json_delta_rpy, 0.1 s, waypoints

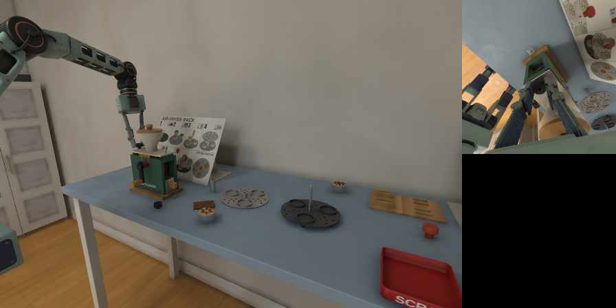R 581 74 194, -11 -23 -97, 91 -42 -1, 25. Base. Camera -81 -690 373, 86 45 -25, 46 -89 -2

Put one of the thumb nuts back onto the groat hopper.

{"arm": {"position": {"x": 3.1, "y": -1.9, "z": -0.9}, "rotation": {"roll": -0.3, "pitch": 0.1, "yaw": -30.1}, "grip": 0.15}, "base": {"forward": 0.4, "left": -0.3, "turn_left": 0.0}}
